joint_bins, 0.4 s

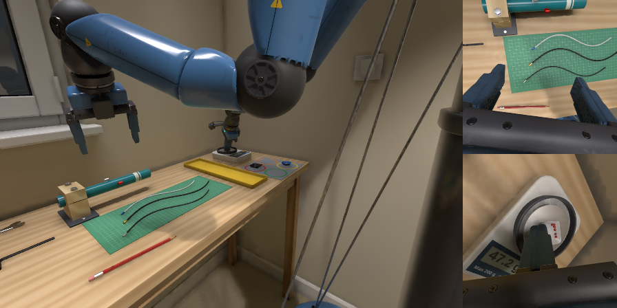R joints 1 27 44 -18 -48 129, 658 -277 53, 41 -24 -88, 76 -45 47, 0. L joints 22 4 110 17 -99 148, 495 311 223, 33 -17 -93, -28 -96 8, 94. Torso joints 830. Base. Camera -13 498 320, 61 -74 -28, -77 -63 -3

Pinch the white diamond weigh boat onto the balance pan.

128 128 127 128 129 129 41 128 128 128 128 128 128 255 128 128 128 128
